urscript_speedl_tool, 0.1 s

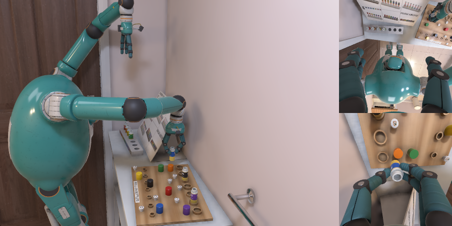R 32 619 1301, -6 100 -1, -98 -6 -19, 16, tips 0 -17 145, 12 16 147, -12 16 146. L -202 195 1502, 0 100 0, 33 0 -94, 126, tips 0 75 145, 12 -74 147, -12 -74 147. Base. Camera 723, 1 32 95, 100 -3 0

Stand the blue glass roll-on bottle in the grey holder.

speedl(in_tool([-0.129, 0.242, 0.008, 0.03, 0.02, -0.12]), a=5) # right
rq_move(251) # right
set_thumb([0.000, 0.000, 0.000]) # right
set_index([0.000, 0.000, 0.000]) # right
set_middle([0.000, 0.000, 0.000]) # right
speedl(in_tool([0.000, 0.000, 0.000, 0.00, 0.00, 0.00]), a=5) # left
rq_move(0) # left
set_thumb([0.000, 0.000, 0.000]) # left
set_index([0.000, 0.000, 0.000]) # left
set_middle([0.000, 0.000, 0.000]) # left
set_base([0.000, 0.000, 0.00])
